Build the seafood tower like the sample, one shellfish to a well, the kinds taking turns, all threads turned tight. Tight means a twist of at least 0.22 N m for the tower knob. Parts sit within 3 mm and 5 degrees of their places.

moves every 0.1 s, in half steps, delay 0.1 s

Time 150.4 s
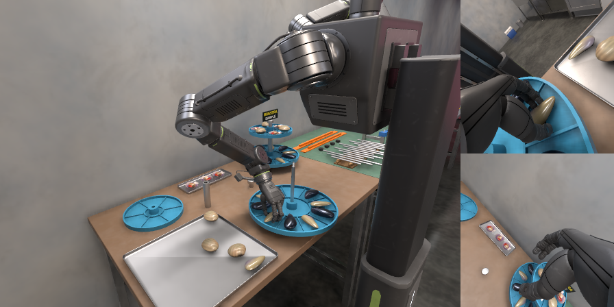C521 R541521504500600500421500561049t513509604i520570605m505570605r492534555l482533550e627459519 L529624433500600500444500583032t513483604i520439605m506437605r492465552l482466546e476533418

L499474494i500499500m500501500r500500501l500500501
L496460486500498500500t500501500r500500502l500501502
L486450463500496500500i500499500
L477452437500492500500t500503500i500497500m500498500l500501502
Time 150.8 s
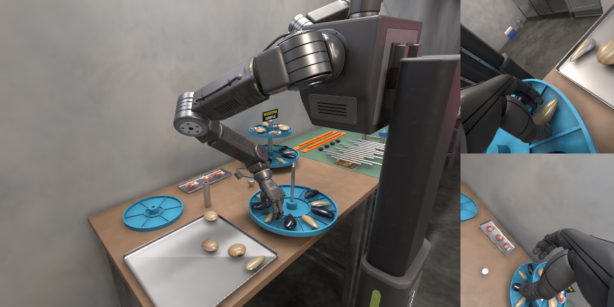C521 R541521504500600500421500561049t513509604i520570605m505570605r492534555l482533550e627459519 L528621433500600500444500583033t513483604i520438605m506437605r492465553l482467547e474531417

L464470408500490500500t500504500i500496500m500496500r499500501e454482395
L455490388500488500500l500500501e458494368
L449512376498486499500r500500501e470510347
L447526372500486500500e482506346
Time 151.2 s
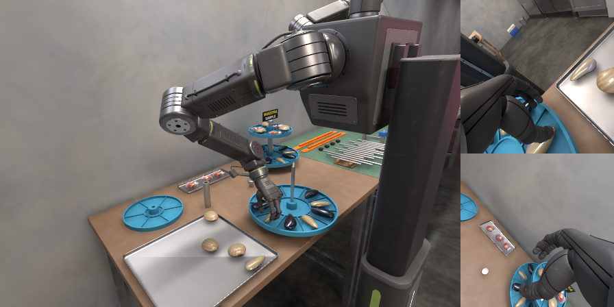C521 R541521504500600500421500561049t513509604i520570605m505570605r492534555l482533550e627459519 L524615421500600500440499580040t513487604i520435605m506434605r491465554l482468549e468527404

L451536377500486500500r500501501l500500501e493504357
L456538386500486500500e504504372
L463536406e508502398
L471528425499492502500
